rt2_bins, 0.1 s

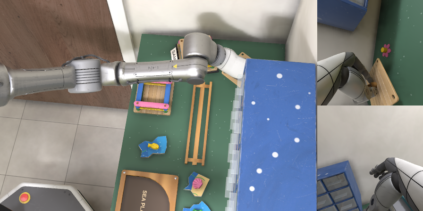R 580 -91 397, 53 58 -63, 81 -56 17, 104, tips 9 -10 133, 25 112 135, 7 113 135, -11 113 131. L 764 541 67, 32 50 -80, -84 54 0, 3, tips 16 -37 133, 17 -64 135, 7 -48 74, -11 -44 65. Base. Camera 649 -185 1348, -10 41 -90, 99 9 -7

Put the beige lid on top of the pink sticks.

0 128 128 128 128 128 128 0 128 128 128 128 128 128 128 128 128 128 128 128 113 117 130 128 128 114 255 128 128 128 128 128 128 128 128 127 128 128 127 128 128 128
